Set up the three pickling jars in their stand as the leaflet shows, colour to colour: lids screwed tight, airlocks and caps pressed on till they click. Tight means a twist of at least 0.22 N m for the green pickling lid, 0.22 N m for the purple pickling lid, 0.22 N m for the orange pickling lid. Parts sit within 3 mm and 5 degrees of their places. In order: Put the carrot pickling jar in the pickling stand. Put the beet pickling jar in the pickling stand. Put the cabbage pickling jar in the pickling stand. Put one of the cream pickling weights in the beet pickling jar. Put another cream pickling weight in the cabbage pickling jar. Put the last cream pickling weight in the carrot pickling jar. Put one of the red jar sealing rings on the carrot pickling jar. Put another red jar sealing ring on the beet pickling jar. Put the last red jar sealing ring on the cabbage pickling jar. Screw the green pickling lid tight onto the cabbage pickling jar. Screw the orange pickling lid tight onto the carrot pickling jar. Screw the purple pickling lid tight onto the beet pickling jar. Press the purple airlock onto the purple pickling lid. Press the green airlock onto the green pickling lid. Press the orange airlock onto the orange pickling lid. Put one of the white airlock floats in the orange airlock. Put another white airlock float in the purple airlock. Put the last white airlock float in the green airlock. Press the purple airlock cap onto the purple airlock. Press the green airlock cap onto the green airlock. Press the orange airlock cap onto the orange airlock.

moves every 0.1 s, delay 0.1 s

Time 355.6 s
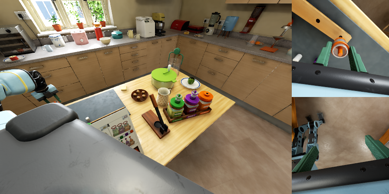C544 R632570230490597480590500456110e632526164 L345630364500600500554500584040e374552295 E526544

L499500500
hold
hold
B506496500
B517490500
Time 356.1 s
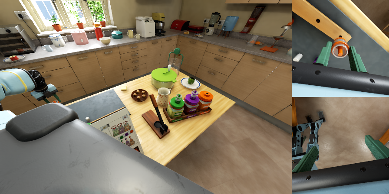C544 R632570230490597480590500456110e632526164 L345630364500600500554500584040e374552295 E526544

B529483500
B539478500
B547473500
B552470499
B554469499
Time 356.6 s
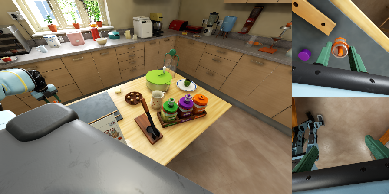C544 R632570230490597480590500456110e632526164 L345630364500600500554500584040e374552295 E526544

B552470500
B547472500
B541476500
B531482500
B520488500
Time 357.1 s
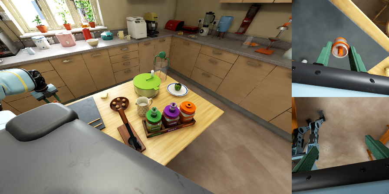C544 R631570230490597480590500456110e631526164 L345630363500600500554500584040e373552295 E526544

B509495500
hold
hold
hold
hold
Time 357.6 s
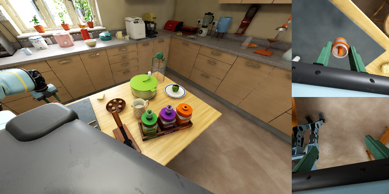C544 R632570230490597480590500456110e632526165 L345630364500600500554500584040e374552295 E526544

hold
hold
hold
L506499499
L514497499500501500500
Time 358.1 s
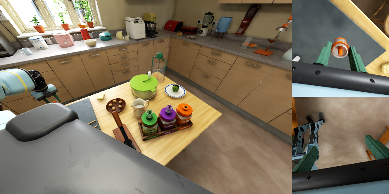C544 R632570230490597480590500456110e632526164 L345630364500600500554500584040e374552295 E526544

L526493498500503500500
L538491496500504500500
L546489495500504499500
L550489495499504499500
L552488495499504499500
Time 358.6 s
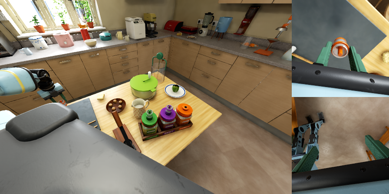C544 R632570230490597480590500456110e632526164 L361626362500600500558500581040e369547288 E526544

L552488495499505500500
L551488495500505500500
L552488495500505499500
L552488495499504499500
L552488496499504499500
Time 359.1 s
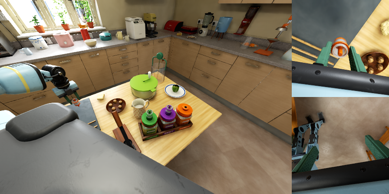C544 R632570230490597480590500456110e632526164 L389619359500600500565500576040e368544286 E526544

L552488496500505500500
L552488495500505500500
L551489495499505500500
L552488495499505499500
L552488495500505499500
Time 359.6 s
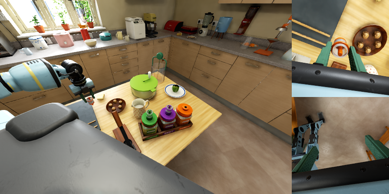C544 R632570230490597480590500456110e632526164 L417612356500600500571500570040e372547293 E526544

L551488495500505500500e518505525
L552488495499504500500e521505527
L553486496500504500500
L553488495500505500500
L552488495500505500500
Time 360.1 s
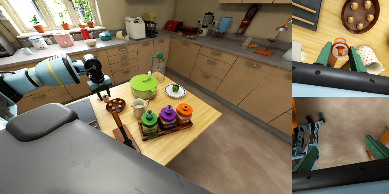C544 R632570229490597480590500456110e632526164 L445605353500600500577500564040e382551306 E526544

L551488495500505500500
L552488495500505499500
L552488496500505499500
L552488495500504500500
L552488495500504500500
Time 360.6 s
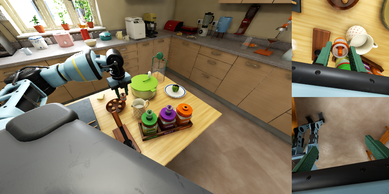C544 R632570229490597480590500456110e632526164 L473598350500600500583500556040e401554321 E526544

L552487495500505500500
L552487495500505500500
L552488496500505500500e548492513
L551489495500505499500e546485510
L552488495500505499500e547481507
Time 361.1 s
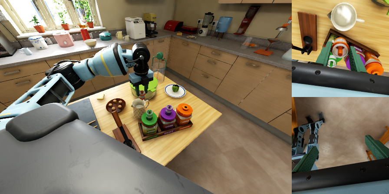C544 R632570229490597480590500456110e632526164 L501592347499600500587501549040e426553331 E526544

L552490495500504500500e549486504
L552490496500504499500
L552493496500505499500
L553495495501505499500
L553501495501505500500
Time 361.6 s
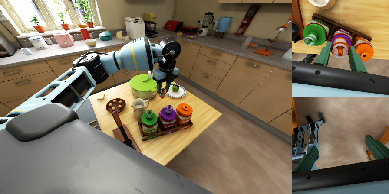C544 R632570230490597480590500456110e632526164 L529586344500600499591500541040e453546332 E526544

L551508495501505500500
L547517496501504499500
L543523497501504499500
L534523497500504499500
L526521498500503500500
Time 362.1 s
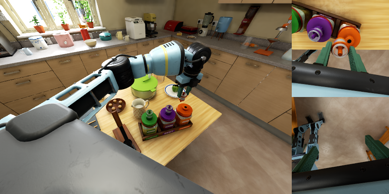C544 R632570230490597480590500456110e632526164 L556592341500600500594500533040e480546324 E526544

L516515500500502500500
L510509499
L504504500
hold
hold
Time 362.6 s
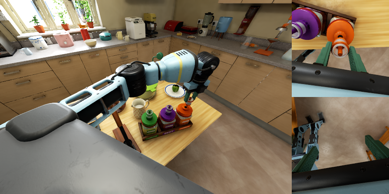C544 R632570230490597480590500456110e632526164 L565599340500600500595500530040e490549319 E526544

hold
L499504502
L498507503
L498508503
L499508502501500500500
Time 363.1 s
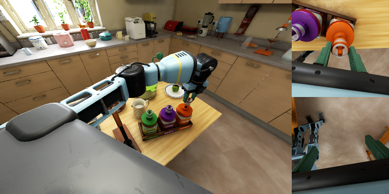C544 R632570230490597480590500456110e632526164 L564601341500600500595500530040e490549319 E526544

L499508500
L500506500
L500506500
hold
hold
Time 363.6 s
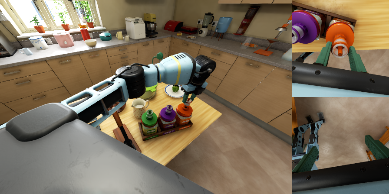C544 R632570230490597480590500456110e632526165 L564602342500600501595499530040e489551319 E526544

L500500500
L500494500
L500490500
L500488499
L500493499
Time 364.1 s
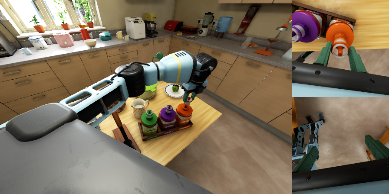C544 R632570229490597480590500456110e632526164 L564600342500600501595500530040e489549319 E526544

hold
hold
L500504500499500500500
L500507499
L500509499499500499500
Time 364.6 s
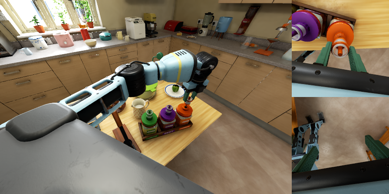C544 R632570230490597480590500456110e632526164 L564600341500600500595500530040e489549319 E526544

L500509500
L500508500
L500506500
hold
L500501500
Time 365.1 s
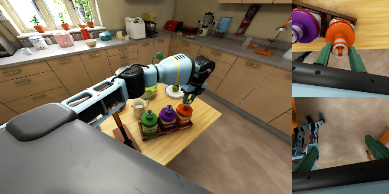C544 R632570230490597480590500456110e632526164 L564603341501600499595500530040e489551319 E526544

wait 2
L500504500
L500508500
L500510500
L500509500
L500507500
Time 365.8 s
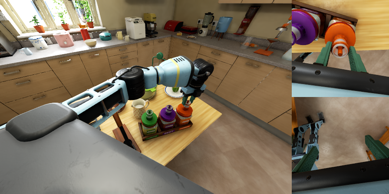C544 R632570230490597480590500456110e632526164 L564607341501600499595500530040e489553319 E526544

L500507501
L500509501
L500511501
hold
hold
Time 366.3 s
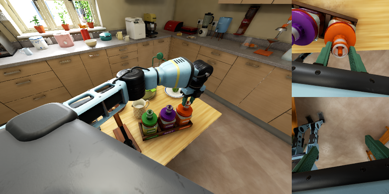C544 R632570230490597480590500456110e632526165 L565607342501600499595499530040e490553319 E526544

L500506501
L500502501
L500500501
L499498501
hold
L500498501
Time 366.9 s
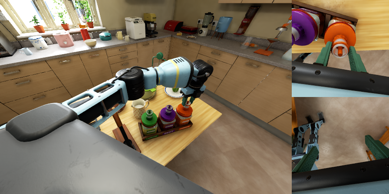C544 R632570229490597480590500456110e632526164 L564607341501600499595499530040e488553319 E526544

hold
hold
L500499500500500501513
hold
L500494500
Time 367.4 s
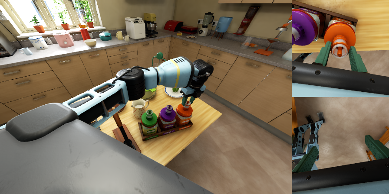C544 R632570230490597480590500456110e632526164 L564607341501600499595500530049e489553319 E526544

L499488500
L496478499
L491472498501499500500
L477477496
L463486494500498501487
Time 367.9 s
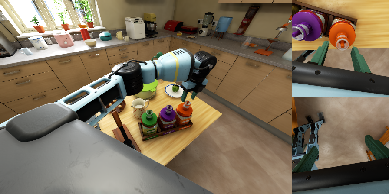C544 R632570230490597480590500456110e632526164 L561597341501600500595499531053e487548321 E526544

L452492493
L447493492499498500500
L445494491499497500500
L446494491
L445493491499498501500
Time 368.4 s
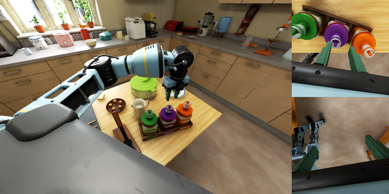C544 R632570230490597480590500456110e632526164 L535592337501600501594499535040e460548331 E526544

L445493491499497501500
L445494491499497501500
L445494491499498501500
L445494490499498500500
L446495491499497500500
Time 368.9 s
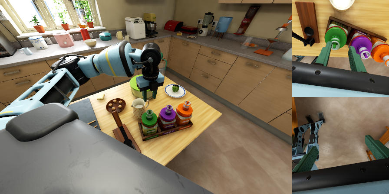C544 R632570230490597480590500456110e632526164 L505588333500600500592500539040e431548332 E526544

L446495491499497501500
L445495491500498501500
L445496491500498500500
L445498491499497500500
L445499491499497501500
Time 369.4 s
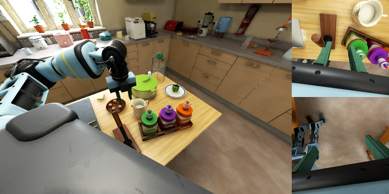C544 R632570230490597480590500456110e632526164 L475585328501600501590499543040e402548322 E526544

L446501491499498501500
L446506491500498500500
L447511491500497500500
L447515492500497501500
L449518492500498501500
